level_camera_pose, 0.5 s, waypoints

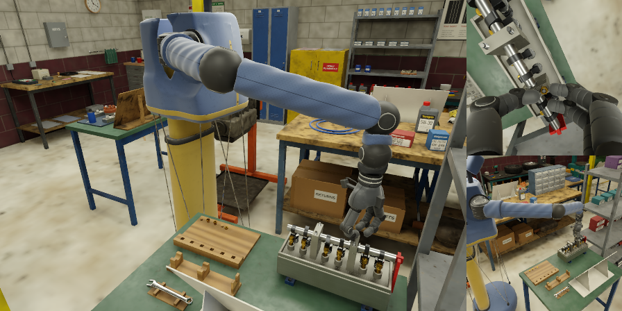R 365 586 722, -1 100 0, 86 1 51, 13, tips 0 -19 159, 15 17 160, -15 17 160. Camera 763, -1 41 91, 100 2 0
R591647431499600500586501551013t500500500i500500500m500500500

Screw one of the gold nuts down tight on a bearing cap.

R592647432499600500501500600013
